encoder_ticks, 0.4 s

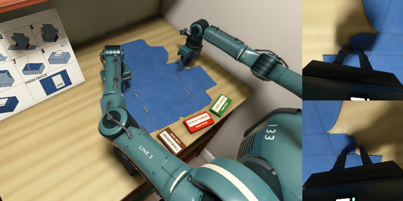R joints 65 16 -53 42 58 -89 10, 615 -197 15, -2 10 -99, 15 -98 -11, 40. L joints 69 13 -66 42 67 -85 17, 614 151 15, 0 -9 -100, -14 -99 9, 39. Torso joints 378. Base. Camera 89 410 758, 45 -39 -80, -51 -85 13
2786,2226,1443,2522,2714,1037,2156,40,2828,2198,1295,2530,2811,1085,2245,39,378,0,0,2048

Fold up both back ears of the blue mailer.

2788,2213,1442,2517,2710,1039,2164,40,2831,2183,1295,2520,2808,1085,2252,39,377,0,0,2048
